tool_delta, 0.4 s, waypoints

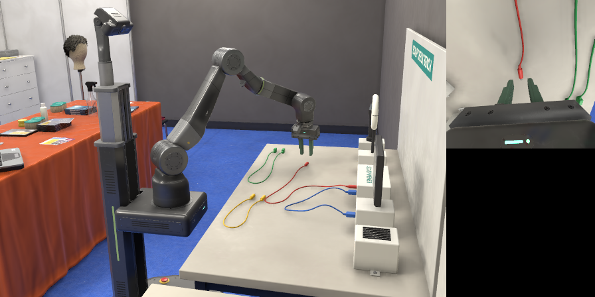R 340 609 1961, 9 98 17, -89 0 46, 30. Base. Camera 1472, -1 28 96, 100 3 0

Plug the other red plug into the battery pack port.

R510499548499500497500 B500500500
